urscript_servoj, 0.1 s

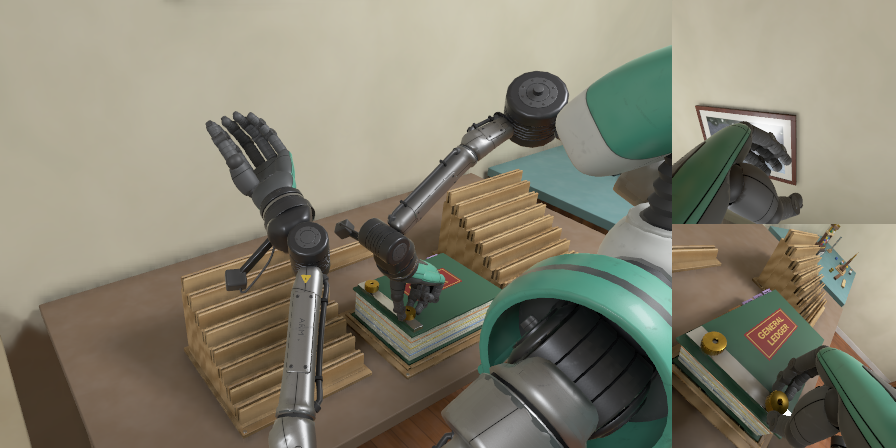R joints 117 3 -123 96 105 -95 172, 411 -46 100, -1 -1 -100, 0 -100 1, 19, tips 16 29 124, 25 63 125, 6 62 125, -10 43 56, -22 41 51. L joints 33 55 -20 129 -18 -30 -65, 559 232 471, 64 23 73, -62 71 32, 34, tips 15 -22 125, 21 -71 125, 4 -72 126, -13 -72 121, -28 -74 110. Torso joints 260. Base. Camera -68 663 738, 60 -64 -48, -72 -69 2
servoj([2.0335, 0.0604, -2.1523, 1.6718, 1.8292, -1.6621, 2.9984]) # right
rq_move(204) # right
set_thumb([0.016, 0.029, 0.124]) # right
set_index([0.025, 0.063, 0.125]) # right
set_middle([0.006, 0.062, 0.125]) # right
set_ring([-0.010, 0.043, 0.056]) # right
set_little([-0.022, 0.041, 0.051]) # right
servoj([0.5726, 0.9631, -0.3409, 2.2545, -0.3076, -0.5290, -1.1290]) # left
rq_move(164) # left
set_thumb([0.015, -0.022, 0.125]) # left
set_index([0.021, -0.071, 0.125]) # left
set_middle([0.004, -0.072, 0.126]) # left
set_ring([-0.013, -0.072, 0.121]) # left
set_little([-0.028, -0.074, 0.110]) # left
set_torso([0.260])
set_base([0.000, 0.000, 0.0000])

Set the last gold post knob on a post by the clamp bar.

servoj([2.0983, 0.0435, -2.2104, 1.6803, 1.8933, -1.6007, 2.9867]) # right
rq_move(245) # right
set_thumb([0.016, 0.045, 0.120]) # right
set_index([0.022, 0.053, 0.122]) # right
set_middle([0.006, 0.056, 0.122]) # right
set_ring([-0.010, 0.043, 0.055]) # right
set_little([-0.021, 0.041, 0.052]) # right
servoj([0.5923, 0.9644, -0.3537, 2.2548, -0.2944, -0.5383, -1.1376]) # left
rq_move(165) # left
set_middle([0.004, -0.073, 0.126]) # left
set_torso([0.258])
set_base([0.000, 0.000, 0.0003])
